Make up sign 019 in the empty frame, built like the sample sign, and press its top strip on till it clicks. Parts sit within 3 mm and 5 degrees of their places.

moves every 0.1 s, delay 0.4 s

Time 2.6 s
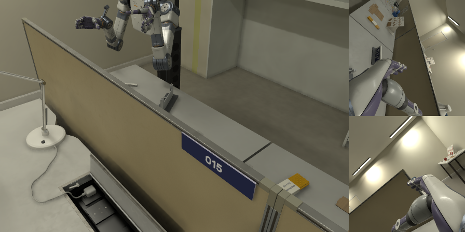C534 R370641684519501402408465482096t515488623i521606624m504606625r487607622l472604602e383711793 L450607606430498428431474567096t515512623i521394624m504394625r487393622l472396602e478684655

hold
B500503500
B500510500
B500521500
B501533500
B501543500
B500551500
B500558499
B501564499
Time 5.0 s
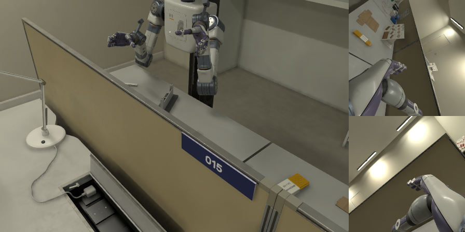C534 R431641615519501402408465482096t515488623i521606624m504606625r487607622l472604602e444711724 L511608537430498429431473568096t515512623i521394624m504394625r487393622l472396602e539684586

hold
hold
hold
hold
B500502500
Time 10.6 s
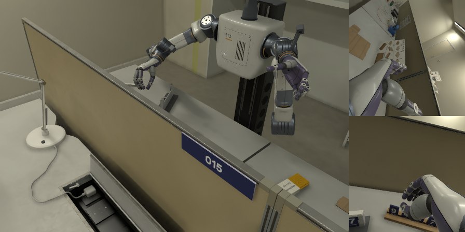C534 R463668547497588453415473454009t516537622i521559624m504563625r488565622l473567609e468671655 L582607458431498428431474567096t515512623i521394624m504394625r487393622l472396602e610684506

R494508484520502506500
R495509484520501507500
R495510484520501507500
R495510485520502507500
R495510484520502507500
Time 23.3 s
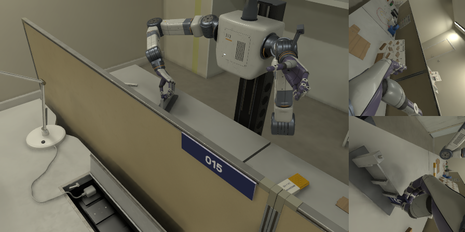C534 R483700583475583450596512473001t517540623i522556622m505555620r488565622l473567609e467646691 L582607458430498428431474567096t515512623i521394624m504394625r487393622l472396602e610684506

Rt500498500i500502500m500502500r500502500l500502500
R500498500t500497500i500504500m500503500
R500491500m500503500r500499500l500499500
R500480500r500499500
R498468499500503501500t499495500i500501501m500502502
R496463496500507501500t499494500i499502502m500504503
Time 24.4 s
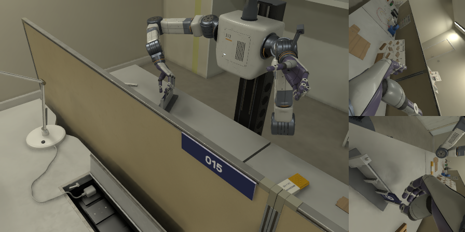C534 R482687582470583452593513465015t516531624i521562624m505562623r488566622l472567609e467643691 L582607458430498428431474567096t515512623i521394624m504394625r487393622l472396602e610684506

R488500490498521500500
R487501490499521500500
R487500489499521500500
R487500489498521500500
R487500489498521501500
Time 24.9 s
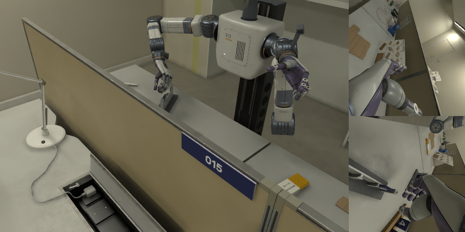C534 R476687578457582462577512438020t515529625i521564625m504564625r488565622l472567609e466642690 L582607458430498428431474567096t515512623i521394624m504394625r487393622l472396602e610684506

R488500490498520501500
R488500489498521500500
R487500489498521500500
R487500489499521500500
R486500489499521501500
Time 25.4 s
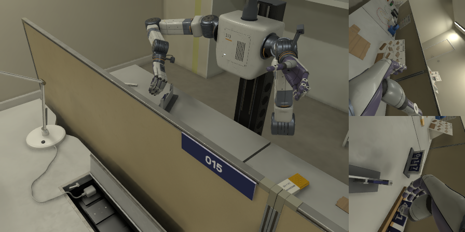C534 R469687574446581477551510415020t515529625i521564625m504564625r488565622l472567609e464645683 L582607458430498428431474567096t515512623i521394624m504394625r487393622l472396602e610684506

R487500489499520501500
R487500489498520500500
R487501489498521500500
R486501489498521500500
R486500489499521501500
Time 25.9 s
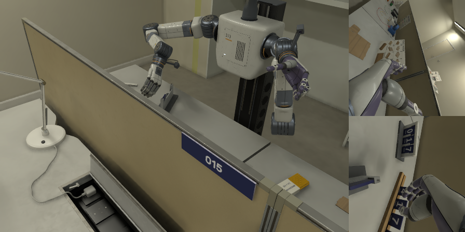C534 R462687569441580495519508402020t515529625i521564625m504564625r488565622l472567609e462650673 L582607458430498428431474567096t515512623i521394624m504394625r487393622l472396602e610684506

R486500490499521501500
R486500489499521501500
R486500489498520500500
R485500489498520500500
R485500489499521500500e503500471
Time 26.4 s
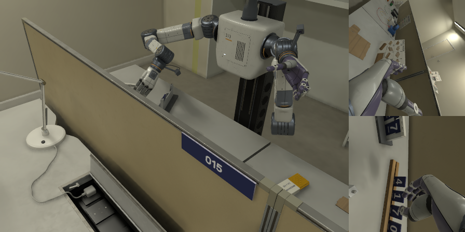C534 R455687565442580513484505401020t515529625i521564625m504564625r488565622l472567609e461654659 L582607458431498428431474567096t515512623i521394624m504394625r487393622l472396602e610684506

R485500489499521501500
R486499489499520501500
R486500489498521501500
R485500489498521500500
R485501489499521500500
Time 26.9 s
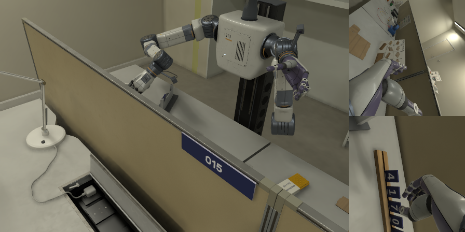C534 R448687561450581531451503413020t515529625i521564625m504564625r488565622l472567609e462656645 L582607458430498428431474567096t515512623i521394624m504394625r487393622l472396602e610684506

R485503490499519500500
R487506491499517501500
R491512494499512501500
R495517497499507501500
R498514499
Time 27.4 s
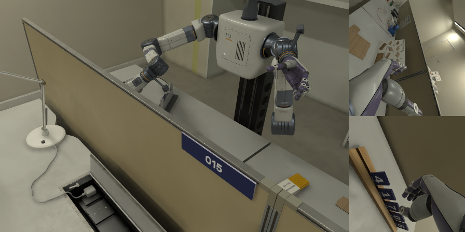C534 R441688556465582545422501437020t515529625i521564625m504564625r488565622l472567609e466657631 L582607458431498428431474567096t515512623i521394624m504394625r487393622l472396602e610684506

hold
hold
hold
R501509500
R500518500
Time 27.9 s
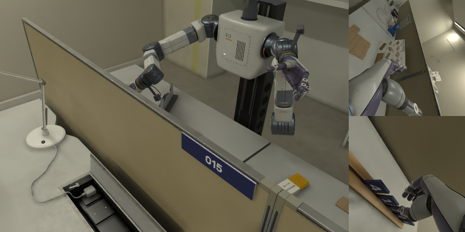C534 R438693554469582548415499447020t515529625i521564625m504564625r488565622l472567609e468659627 L582607458430498428431474567096t515512623i521394624m504394625r487393622l472396602e610684506

R500523500e502507501
R500520500
R501513500
hold
R500500500
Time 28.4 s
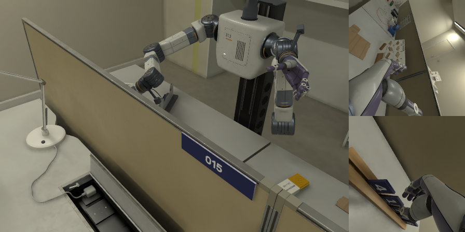C534 R438698554469582548415499447020t515529625i521564625m504564625r488565622l472567609e469661627 L582607458430498428431474567096t515512623i521394624m504394625r487393622l472396602e610684506

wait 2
Rt501513498i500493498m500493498
Rm500493497
Rt502513497i500493498m501493497
Rt502512497i500493498m501493497
Rt502514495i500493497m501493496
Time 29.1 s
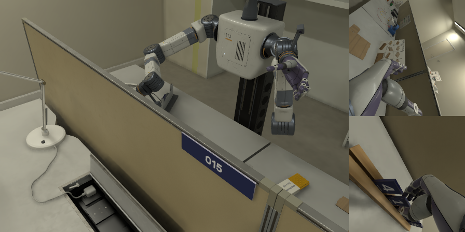C534 R438701554469582548415499447020t515529625i521564625m504564625r488565622l472567609e469662628 L582607458430498428431474567096t515512623i521394624m504394625r487393622l472396602e610684506

Rt502515494
Rt501516494
Rt501515494m500494497
hold
Rm500493497
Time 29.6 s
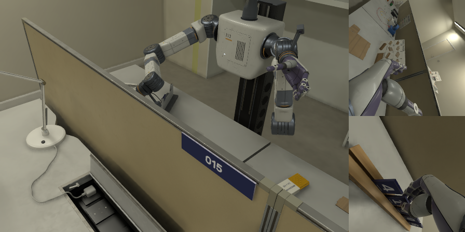C534 R438701554469582548415499447001t516541623i522557623m505557622r488565622l472567609e469662628 L582607458430498428431474567096t515512623i521394624m504394625r487393622l472396602e610684506

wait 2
R500494500
R500486500
R499476499
R500471500
R500466500
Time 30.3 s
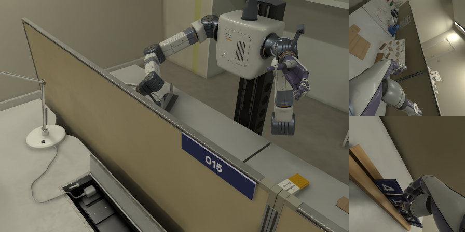C534 R438700554469582548415499447001t516541623i522558623m504558622r488565622l472567609e469662628 L582607458430498428431474567096t515512623i521394624m504394625r487393622l472396602e610684506

R500465500
R500471500501500499500
R500479500
R500489500
hold
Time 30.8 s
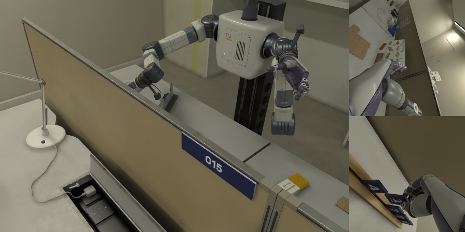C534 R438685554469582548415499447001t517541623i522558623m504557622r488565622l472567609e467656627 L582607458430498428431474567096t515512623i521394624m504394625r487393622l472396602e610684506

hold
hold
R506494505e497496505
R512489511500498500500e495495510
R518485516500492500500e492496519
R520488518500486500500e491499526
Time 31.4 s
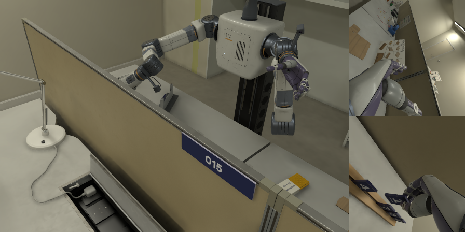C534 R438681555470582548415500447001t517541623i522558623m504557622r488565622l472567609e466654626 L582607458430498428431474567096t515512623i521394624m504394625r487393622l472396602e610684506

R519493517500482500500
R516498515501480500500
R514500513501480499500
R514500513501479499500
R514500513501479499500
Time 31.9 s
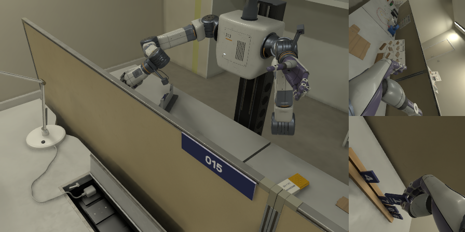C534 R447676561461582541427500431001t517541623i522558623m504557622r488565622l472567609e463652635 L582607458430498428431474568096t515512623i521394624m504394625r487393622l472396602e610684506

R514500513501479500500
R514500513500480500500
R514500513500479500500
R514500514501479499500
R513500514501479499500e500492535
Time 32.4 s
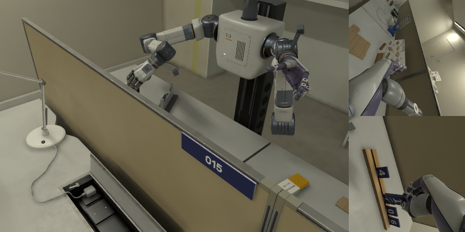C534 R453676566450582529452501412001t517541623i522558623m504557622r488565622l472567609e461653650 L582607458430498428431474568096t515512623i521394624m504394625r487393622l472396602e610684506

R512499513500480499500
R513500513500479500500
R513500513500479500500
R513500514501479499500
R512500514501479499500
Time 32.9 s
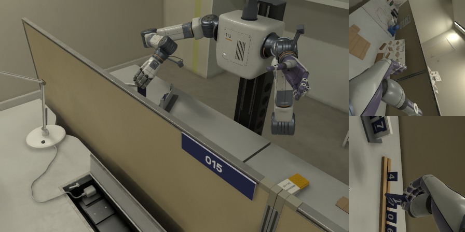C534 R459676572443582510486502401001t517541623i522558623m504557622r488565622l472567609e461651667 L582607458430498428431474568096t515512623i521394624m504394625r487393622l472396602e610684506

R512500514501479499500
R512500513500480500500
R512500513500480499500
R512500513500479499500
R512500513501479499500
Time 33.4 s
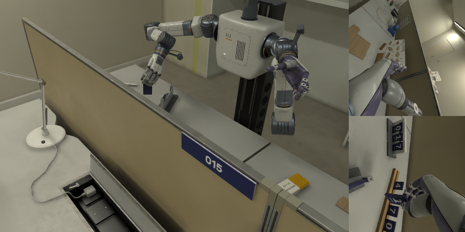C534 R466676578444582489524503403001t517541623i522558623m504557622r488565622l472567609e464647683 L582607458430498428431474568096t515512623i521394624m504394625r487393622l472396602e610684506

R512500513501479500500
R511500513501479500500
R511500513500479500500
R511500513500479499500
R512500513501479499500
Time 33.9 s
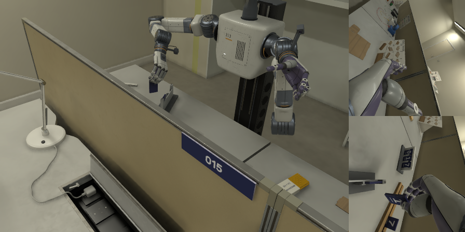C534 R472676583450582473553504415001t517541623i522558623m504557622r488565622l472567609e469641696 L582607458430498428431474567096t515512623i521394624m504394625r487393622l472396602e610684506

R511500512501479499500
R511500512501479500500
R511500512501479500500
R512500513501479500500
R511500512501479500500
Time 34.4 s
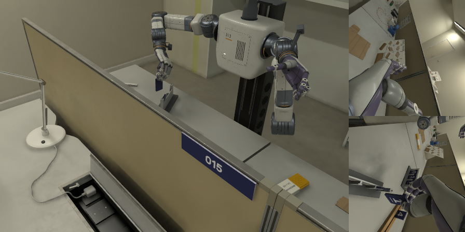C534 R479676589464583456581504441001t517541623i522558623m504557622r488565622l472567609e473638703 L582607458430498428431474567096t515512623i521394624m504394625r487393622l472396602e610684506

R510505511500480500500
R509511509500483499500
R505518506501489499500
R502521503
R501521500
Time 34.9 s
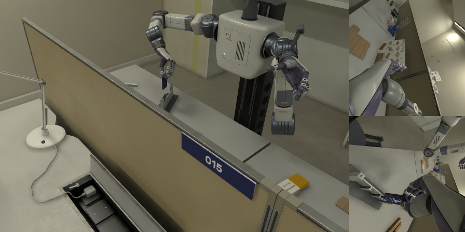C534 R485677594481583447596505472001t517541623i522558623m504557622r488565622l472567609e474638704 L582607458430498428431474567096t515512623i521394624m504394625r487393622l472396602e610684506

R500518500
R500511500
hold
hold
hold
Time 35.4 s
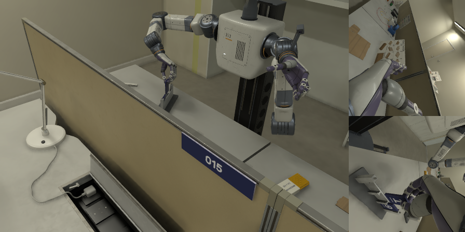C534 R486685595485583447598504479001t517541623i522558623m504557622r488565622l472567609e474640703 L582607458430498428431474567096t515512623i521394624m504394625r487393622l472396602e610684506

R500501500500500501500
R500502499500499502500
R500503499
R501503499
R500504500
R500504500
R500504500
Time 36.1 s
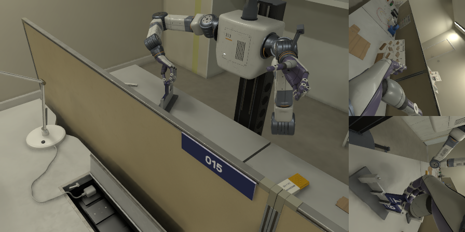C534 R486687595484583447598506479001t517541623i522558623m504557622r488565622l472567609e474641703 L582607458430498428431474567096t515512623i521394624m504394625r487393622l472396602e610684506

R500505500
R500506500
R500506500
R500506500
R500506500
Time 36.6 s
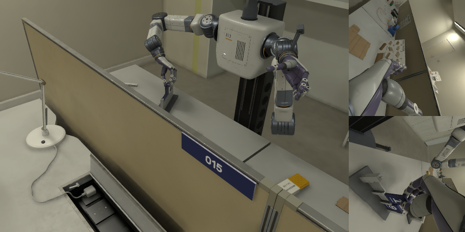C534 R486689595484583447598506480001t517541623i522558623m504557622r488565622l472567609e474641703 L582607458430498428431474567096t515512623i521394624m504394625r487393622l472396602e610684506

R500506500
R500505500
R500505500
R500505500
R500506500e499498499
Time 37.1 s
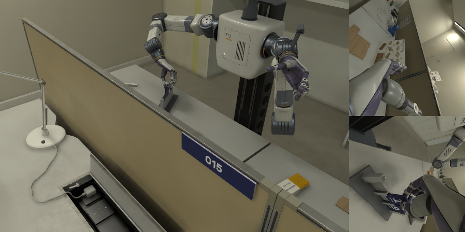C534 R486692595484583447598506480001t517541623i522558623m504557622r488565622l472567609e474642703 L582607458430498428431474567096t515512623i521394624m504394625r487393622l472396602e610684506

R500506500
R500506500
R500506500
R500506500
R500506500
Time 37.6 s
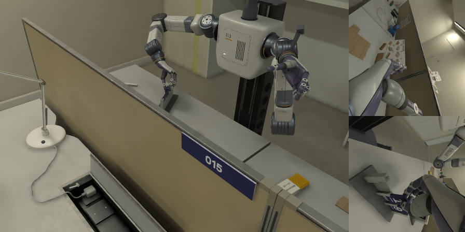C534 R486695595484583447598506480001t517541623i522558623m504557622r488565622l472567609e473642703 L582607458430498428431474567096t515512623i521394624m504394625r487393622l472396602e610684506

R500506500
R500506500
R500505500
R500505500
R500505500
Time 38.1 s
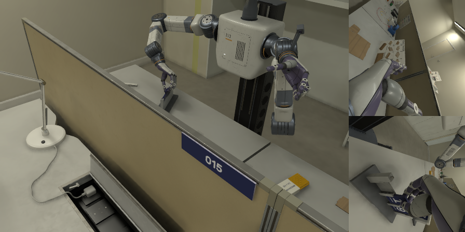C534 R486697595484583447598506480001t517541623i522558623m504557622r488565622l472567609e473643702 L582607458430498428431474567096t515512623i521394624m504394625r487393622l472396602e610684506

hold
hold
R500500500i500496499
hold
hold
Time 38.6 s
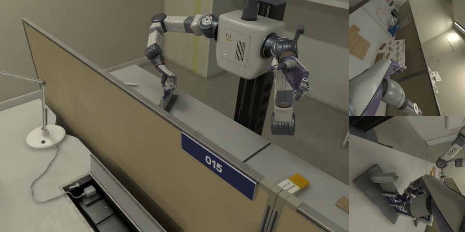C534 R486700595484583447598506480001t517541623i522558623m504557622r488565622l472567609e473643702 L582607458430498428431474567096t515512623i521394624m504394625r487393622l472396602e610684506

hold
hold
hold
Rt500508497i500498499m500497498
Rt500501500i500499500m500499500
R500500500t500498500i500502500m500502500r500502500l500502500
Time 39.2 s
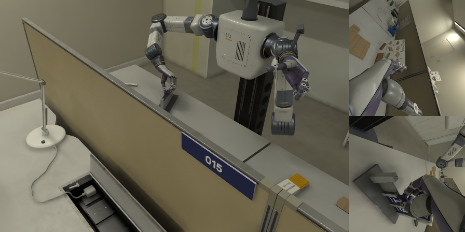C534 R486700595484583447598506480001t517541623i522558624m504557622r488565622l472567609e473643702 L582607458430498428431474567096t515512623i521394624m504394625r487393622l472396602e610684506

R500498500t500496500i500504500m500504500r500505500l500505500
R500489500r500501500l500501500
R499479500r500499500l500498500
R496469499500504501500t499494500i499501501m500501501
R493466498500508500500t499493500m500502502
R488476496500514500500t499494501i499501502m500503503r500499500
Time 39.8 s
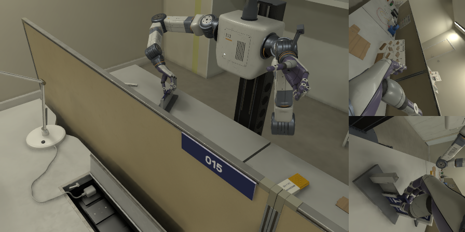C534 R486699595484583447598506480007t517538623i522561623m504559622r488568622l472570609e473643702 L582607458430498428431474567096t515512623i521394624m504394625r487393622l472396602e610684506

R484490495500518500500t499496501i499501501
R482499494499521500500
R482500494499521500500i500501500m500501500
R482500495499521500500
R482500494499521500500
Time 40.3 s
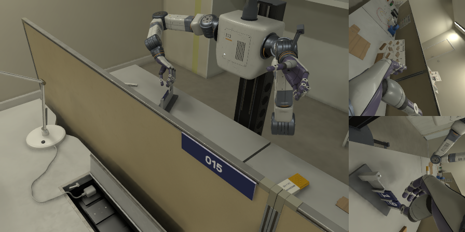C534 R483687594477583450594506467017t516531624i521563625m504563625r488565622l472567609e474639704 L582607458430498428431474567096t515512623i521394624m504394625r487393622l472396602e610684506

R482500494499522500500
R482501493499522500500
R482500494499521501500
R482500493499521501500
R482500494499521500500
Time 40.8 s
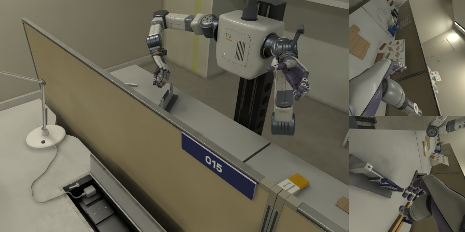C534 R473687592461583460577505436020t515529624i521564625m504564625r488565622l472567609e475639706 L582607458430498428431474567096t515512623i521394624m504394625r487393622l472396602e610684506

R481500493499522500500
R480500493499522500500
R481500493499522500500
R481500493500521500500
R481500493500521500500e491508482
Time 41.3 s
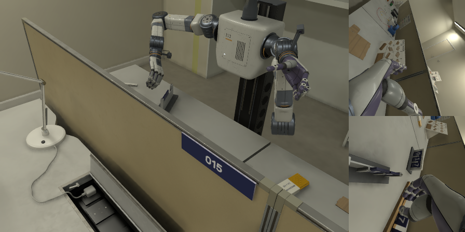C534 R464687590449582475550504413020t515529624i521564625m504564625r488565622l472567609e473641703 L582607458430498428431474567096t515512623i521394624m504394625r487393622l472396602e610684506

R480500493499521501500
R480500493499522501500
R481500493499521500500
R481500493500521500500
R480500493500522500500
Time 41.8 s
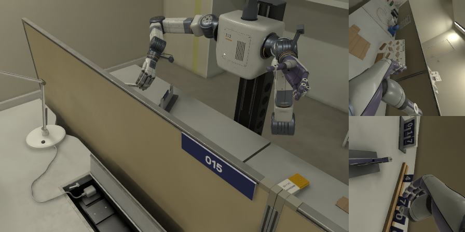C534 R453687587443582496512504401020t515529624i521564625m504564625r488565622l472567609e469646695 L582607458430498428431474567096t515512623i521394624m504394625r487393622l472396602e610684506

R481500493500521501500
R480500493499521501500
R480500493499521501500
R479500493499522500500
R480500493500521500500
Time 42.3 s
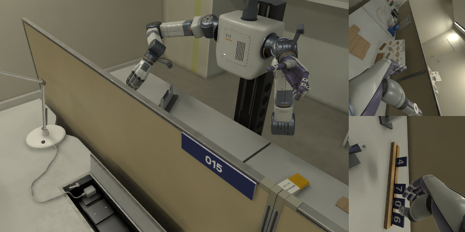C534 R443687585445582516476503403020t515529624i521564625m504564625r488565622l472567609e465651683 L582607458431498428431474567096t515512623i521394624m504394625r487393622l472396602e610684506

R480500493500521500500
R480500493500521501500
R479500494499521501500
R479500494499521501500e498499471
R479502494499521500500e499499471
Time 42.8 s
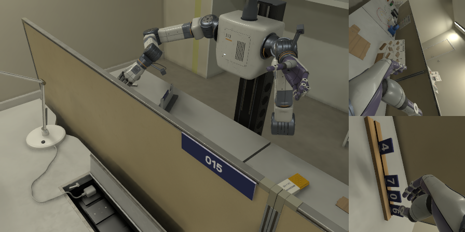C534 R433687583454582533444502417020t515529624i521564625m504564625r488565622l472567609e463656669 L582607458431498428431474567096t515512623i521394624m504394625r487393622l472396602e610684506

R482506494500519500500
R487514496500513500500
R493518498500507501500
R498515500
hold
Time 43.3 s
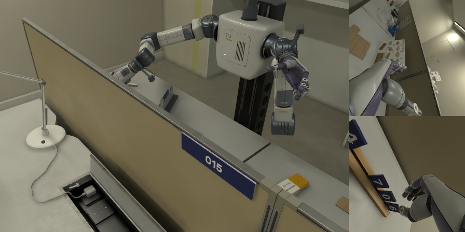C534 R425688581467583545421501439020t515529624i521564625m504564625r488565622l472567609e462657655 L582607458431498428431474567096t515512623i521394624m504394625r487393622l472396602e610684506

hold
hold
R500509500
R500517500
R500523500
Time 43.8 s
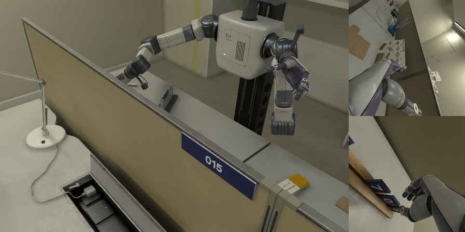C534 R422693580470583548415500447020t515529624i521564625m504564625r488565622l472567609e463659653 L582607458430498428431474567096t515512623i521394624m504394625r487393622l472396602e610684506

R499520500
R500513500
hold
hold
hold
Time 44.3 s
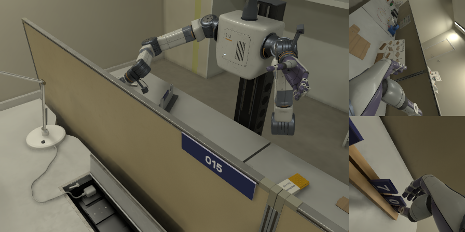C534 R422700580470583548415500447020t515529624i521564625m504564625r488565622l472567609e464662653 L582607458430498428431474567096t515512623i521394624m504394625r487393622l472396602e610684506

Rt500507500i500497500m500496500
Rt501511498i500493498m500493497
Rt501512498i500493498m500493497
Rt502513497i500493498m500493497
Rt502511497i500493497m500493496
Rt501513496i500493497
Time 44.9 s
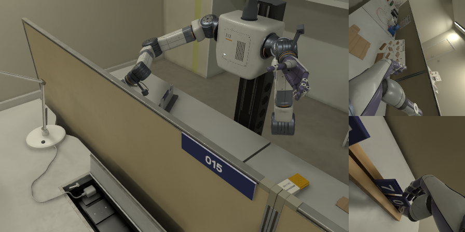C534 R422702580470583548415500447012t515535624i521562625m504561625r488565622l472567609e464663653 L582607458430498428431474567096t515512623i521394624m504394625r487393622l472396602e610684506

Rt501515494
hold
hold
R499493500
R499486500
